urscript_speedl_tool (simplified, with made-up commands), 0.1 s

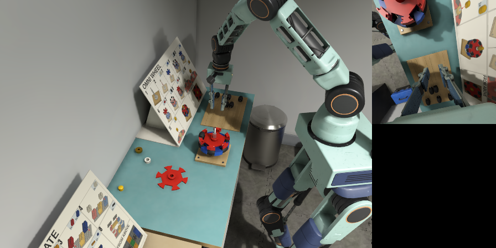R 135 898 1189, 0 100 0, -96 0 27, 31. Base. Camera 996, 0 65 76, 100 0 0

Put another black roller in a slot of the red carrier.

speedl(in_tool([-0.221, -0.025, 0.042, 0.00, 0.00, 0.00]), a=5)
rq_move(198)
set_base([0.000, 0.000, 0.00])
